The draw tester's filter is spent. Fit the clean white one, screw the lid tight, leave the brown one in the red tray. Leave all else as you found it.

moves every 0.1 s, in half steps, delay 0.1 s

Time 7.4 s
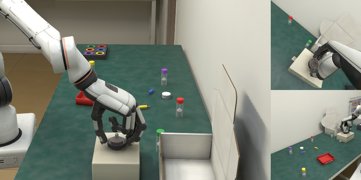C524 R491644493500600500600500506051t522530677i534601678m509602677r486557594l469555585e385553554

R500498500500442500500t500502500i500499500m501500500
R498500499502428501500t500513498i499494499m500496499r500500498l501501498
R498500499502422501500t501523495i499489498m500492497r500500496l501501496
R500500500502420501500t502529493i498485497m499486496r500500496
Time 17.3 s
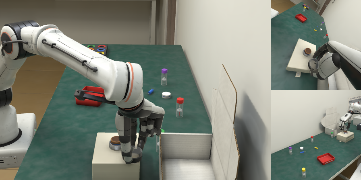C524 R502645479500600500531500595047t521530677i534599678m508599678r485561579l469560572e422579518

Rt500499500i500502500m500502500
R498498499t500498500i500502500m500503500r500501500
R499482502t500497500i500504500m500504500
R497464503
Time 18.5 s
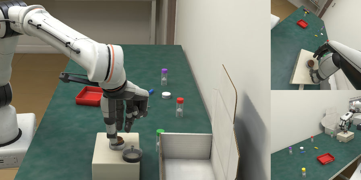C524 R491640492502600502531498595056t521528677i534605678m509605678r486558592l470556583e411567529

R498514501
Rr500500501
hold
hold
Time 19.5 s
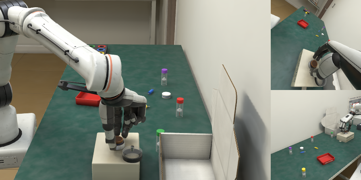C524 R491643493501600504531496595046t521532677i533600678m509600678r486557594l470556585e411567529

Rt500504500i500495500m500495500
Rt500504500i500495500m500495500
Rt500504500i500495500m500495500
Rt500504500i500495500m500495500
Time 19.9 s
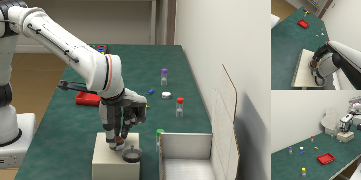C524 R491643493501600504531496595035t521537677i534594678m509593678r486557594l470556585e411567529

Rt500504500i500495500m500495500
Rt500499500i500495500m500500499
R498500501t500503499i500499499m500498499
Rt501509498i499498499m499496498r500500497l500500498
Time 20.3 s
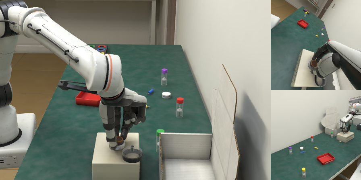C524 R491643493501600504531496595030t521539677i534589679m509591679r486557594l470556585e411567529

Rt501511498i499498499m499495499r500500496l500500496
R498490501t501509498i499496499r500500496l501500496
R499476502m500494498r500500496l501501496
R496470513501498498500i500495499r500500496l501501496
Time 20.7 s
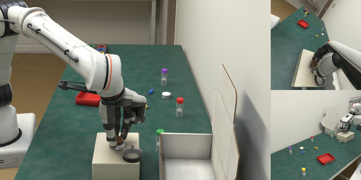C524 R490643493501600504531496595027t521542676i533590678m508590678r486557590l470556581e411566529

R489476536501494498500r500501496
R482486566500490500500r500501496l500501497
R477492589499486502500m500496499r500501496l500501497
R472498604499482502500t501509498i499495498r499501496l500501497
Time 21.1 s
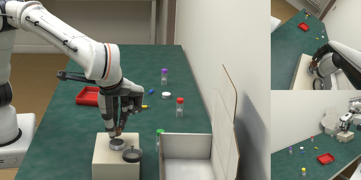C524 R489638501502600504526496596027t521541676i534589678m509589678r486558585l470557577e408563534

R471502616502480501500t501511497m500495498r499501497l500501497
R469502620502480501500t501512497i499494498r499502498
R467504620502480501500r500502498l500501498
R467506620504480501500
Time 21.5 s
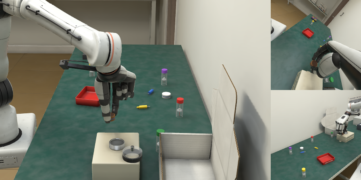C524 R482639525501600503513497599026t521541676i534589678m509589678r486559581l469559573e399556547

R468506618504482501500r500502499
R470506618504482501500
R469506620504480501500
R467506620502480501500
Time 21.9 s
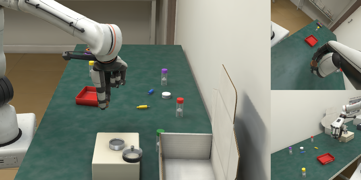C524 R476640551500600503498497600026t521541676i534588678m509589678r486561580l469560572e390553557

R467506620502480501500
R470506618504480501500
R471506616504482499500
R468506618504482499500
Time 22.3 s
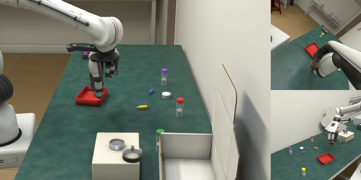C524 R469642577499600502483498598026t521541676i534588678m509589678r486561580l469559572e382552562

R469508616504480499500
R474510607504482499500
R476510593506486502500
R481510569506490500500
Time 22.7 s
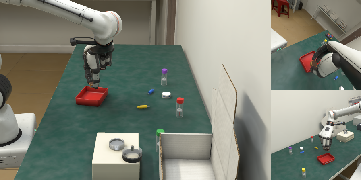C524 R462644602499600502468498595026t521541676i534588678m509589678r486561580l469559572e380552563

R488510545504492499500
R494508525
hold
hold
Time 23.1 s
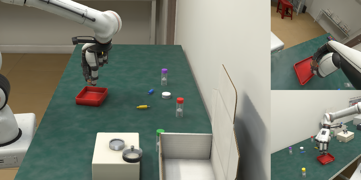C524 R459647614498600502462497593026t521541676i534588678m509589678r486561580l469559572e381552564

Rt501508499i499495499m500496499
hold
hold
Ri499496499
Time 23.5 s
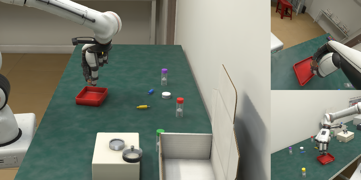C524 R459647614498600504463496593027t521541677i534588678m509589678r486561580l469559572e381552564

R501500496
hold
hold
hold
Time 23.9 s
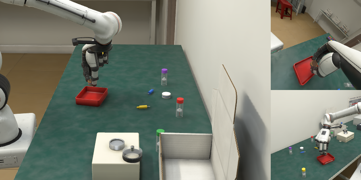C524 R459647614498600504463496593027t521541677i534588678m509589678r486561580l469559572e381552564

R503518490
R508538481
R505552485
R502556492
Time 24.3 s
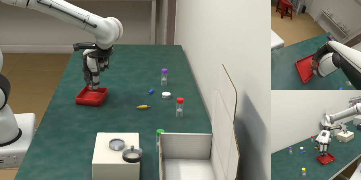C524 R461653612498600504463496593027t521541677i534589678m509589678r486561580l469559572e383552564

R499546498t502510497i499495498
R499530498t502511497i499494498m500495498
R499516498t502512497
R498510499t501510498m500496498
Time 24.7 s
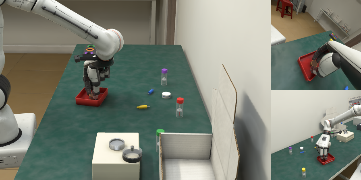C524 R461662611498600504463496593026t522541676i534589678m509589678r486561580l469559572e388553565

R498506499t501508498i499495499
hold
Rt501510498
Rt501511497i499494498
Rt501509498i499495499
R500500500t500503500i500498500m500499500
Rt500499500i500501500m500501500
Rt500499500i500502500m500501500
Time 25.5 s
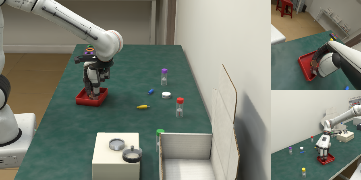C524 R461662611499600504463496593028t522540677i534589678m509589678r486561580l469559572e388553565

R499500498t500498500i500502500m500502500
Rt500497500i500502500m500503500
R499496498t500496500i500503500m500504500
R498480499t500495500i500503500
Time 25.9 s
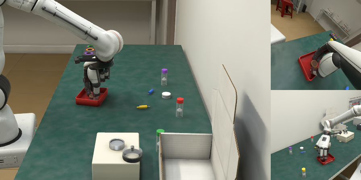C524 R461663611499600504463496593033t522538676i534591678m509592678r486561580l469559572e388553565

R500462500t500498500i500504500m500503500r500499502l500499502
R508450500500502500500t500501500r500500505l501496504
R523450501500504500500r500499506l500498506
R553462504500512500500r500499504
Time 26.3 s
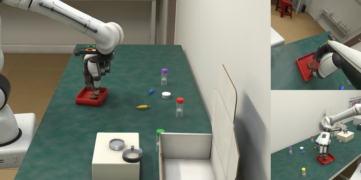C524 R462654611499600504464496593039t522536677i534596678m509596678r486561583l469557575e385552564

R586478507500520500500r500496506l500501505
R606492509499524502500r500498507
R616498510500526500500r500499506
R620500512501528498500r500500503l501500502
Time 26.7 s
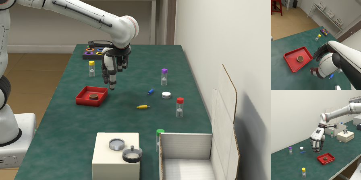C524 R481650613498600503478496598038t522536677i534596678m509596678r486557591l469557581e396554566

R618498511501528496500r500500502
R618498511501528496500
R618498511502528494500l500499501
R618498511502530494500l500499501
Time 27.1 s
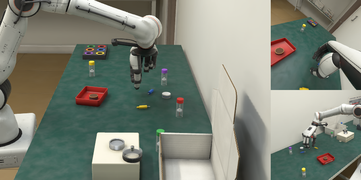C524 R508650616498600504499496600038t522536677i534596678m509596678r486557594l469557583e413560567

R612498509500528494500
R598498507500524494500l501499501
R579498508502518494500
R555500504502514494500
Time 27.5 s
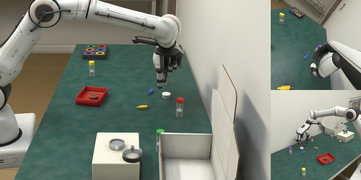C524 R531649618499600504518497598038t522536677i534596678m509596678r486557594l470556584e428569569

R535500502501510496500
R516498501
R506498500
R500498500
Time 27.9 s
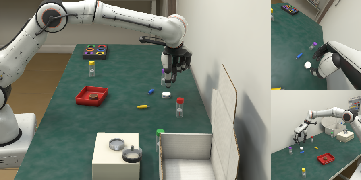C524 R538649619500600504523496597038t522536677i534596678m509596678r486557594l470555584e433573570

hold
hold
hold
R488520507t499495500i500505500m500505500
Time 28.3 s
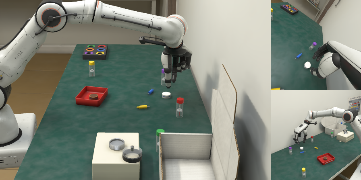C524 R538649619501600504523496597038t522536677i534596678m509596678r486557594l470555584e433573570

R479544513
R484556510
R493552504t500499500
R496538499
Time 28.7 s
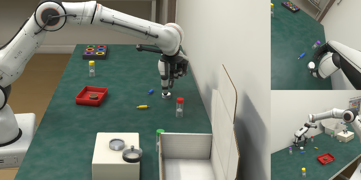C524 R535659621501600504523496597048t521532677i534601678m509601678r486557594l470555584e432572570

R496520499
R499506498
hold
hold
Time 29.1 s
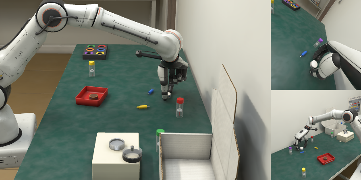C524 R535663621501600504523496597048t521532677i534601678m509601678r486557594l470555584e433573571

R498498499
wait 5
Rt500505500i500495500m500495500
hold
Rt500505500i500494500m500495500
Rt500504500i500494500m500495500
Rt500504500i500494500m500495500
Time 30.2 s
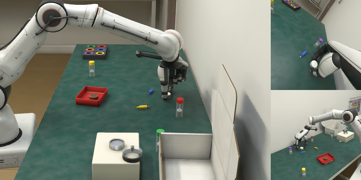C524 R535663621501600504523496597037t521537677i534595678m509595678r486557594l470555584e433573571

Rt500504500i500494500m500495500
Rt500504500i500494500m500495500
Rt500499500i500497500m500499500
R498498499t500505499i499498499m499499499r500500499
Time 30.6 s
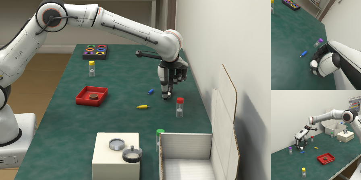C524 R535663621501600504523495597028t521540677i534588679m509590678r486557594l470555584e433573571

Rt501510497i499497498m499497498r500500496l500501497
Rt501514497i499495498m500495498l501501496
Rr500500496
Ri499493498m500495498r500500496l501501497
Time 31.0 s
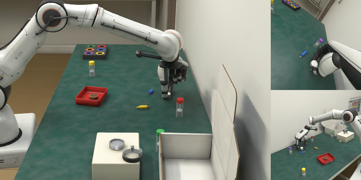C524 R535663621501600504523496597026t521542676i534589678m509590677r486557590l470556581e433573571

Rr500500496l501501497
Rr500500496l500501497
Rr499501496l500501497
hold
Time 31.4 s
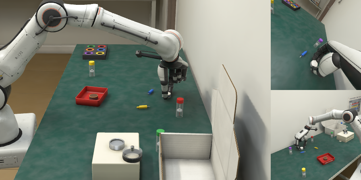C524 R535663621501600504523496597026t521542676i534589678m509589677r486557586l470558577e433573571

R498492499r500501496l500501497
R498480499499500498500
R497464497r500501497l500501497
R495448494500500500500
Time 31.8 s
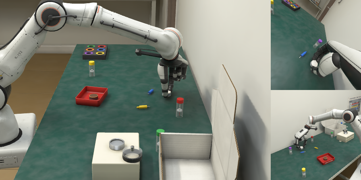C524 R535660621502600504523496597026t521542676i534589678m509589677r486558582l469559574e432572571

R495432484m500496499r499502498
R487414467
R478412443500502500500
R470422420
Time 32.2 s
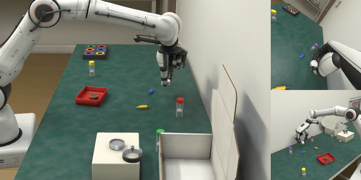C524 R534647617502600504523496597026t521542676i534589678m509589677r486560580l469560572e428569569

R463442401499502502500
R459460387
R458478385499502504500
R459490383499502504500
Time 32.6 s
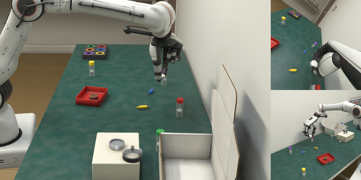C524 R525633594503600505525495597026t521542676i534589678m509590678r486560580l469560572e418563562

R457496382
R456500384499502504500
R457502382
R457500380
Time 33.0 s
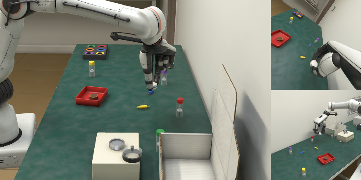C524 R516632568503600505527495596026t521542676i534589678m509590678r486560580l469560572e411559556

R457500382499502504500
R457500382
R455502380497502503500
R457502382
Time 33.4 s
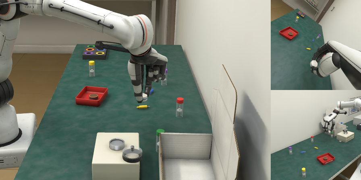C524 R507632543503600505528494596026t521542676i534589678m509590678r486560580l469560572e408559549

R457502382
R458502385499502504500
R459506383
R459510383498502501500
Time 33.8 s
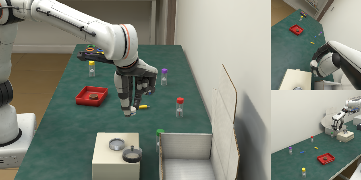C524 R498632517503600505529494595026t521542676i534589678m509590678r486560580l469560572e408561541

R461514394
R467518410499502504500
R477524439
R487526469
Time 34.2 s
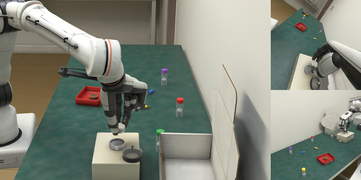C524 R491636495502600505531494595026t521542676i534589678m509589678r486560580l469560572e410565531

R495522490
R498512499
hold
R498498501498500499500
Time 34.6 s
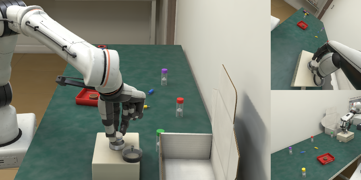C524 R490640493501600505531495595026t521542676i534589678m509590678r486560580l469560572e411566529

hold
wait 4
R499500502
hold
hold
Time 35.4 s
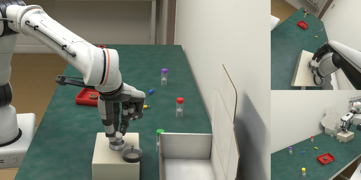C524 R490640493502600504531496595026t521542676i534589678m509590678r486560580l469560572e410566529

hold
R501504504
R503512505
R501514502t502512497r500501499
R499510502
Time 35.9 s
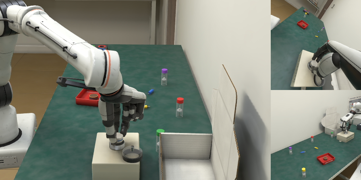C524 R490641493502600504531496595026t521542676i534589678m509590678r486560580l469560572e411566529

R498504501
R498504501
hold
hold
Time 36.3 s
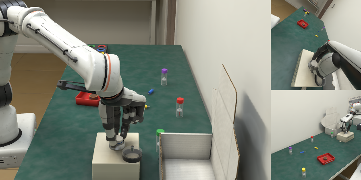C524 R490643493502600504531496595026t522542676i534589678m509589677r486561579l469560572e411566529

R499500502t501509498i499495499m500497499
R499498502t500503500i500498500m500499500
Rt500499500i500501500m500501500
Rt500499500m500502500
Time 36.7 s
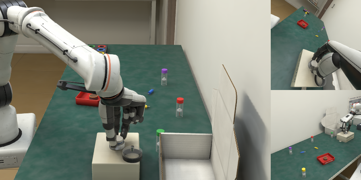C524 R490643493502600504531496595027t521540677i534589678m509589677r486561579l469560572e411566529

Rt500499500i500502500m500502500
R498496499t500498500i500503500m500503500
R498482499t500495500i500507500m500506500r500499502l500499502
R501468498t500490500i500512500m500511500
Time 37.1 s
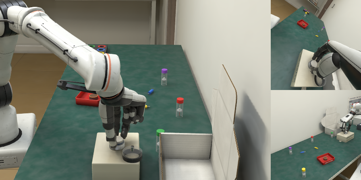C524 R490642493502600504531496595033t521538677i534592678m509593677r486561579l469560572e411566529

R512466487498500499500t500488500i500514500m500513501r500497509l501497507
R526474468498500501500t500492500r500498506l501498504
R537484453497500503500m500505500l501498507
R543490448496500501500i499501500r500500503l501499506
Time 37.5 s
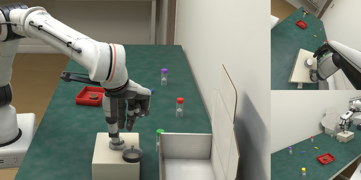C524 R494636488501600503531497595059t521526677i534607678m509606678r486558587l469557578e413569526

R536494459496500501500l501499506
R523498474496500501500r500500503l500500503
R510498486r500500503l500500501
Rr500500503
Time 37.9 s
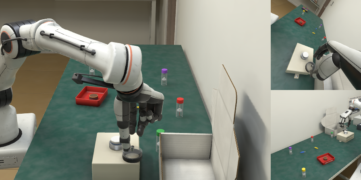C524 R501635480500600501531499595060t521526677i533607678m509607678r486558590l469555584e422579518

Rr500500503
hold
R499502502
R499518502
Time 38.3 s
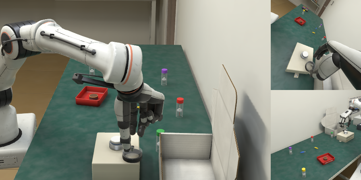C524 R501635479500600500531500595060t521526677i533607678m509607678r486557594l469555584e422579518

R499534502
R499538502
R499534502
R498522501
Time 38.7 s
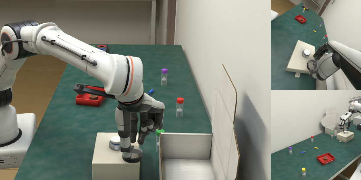C524 R502643479500600500531500595060t521526677i533607678m509607678r486557594l469555584e422579518

R498512501
R498504501
hold
hold
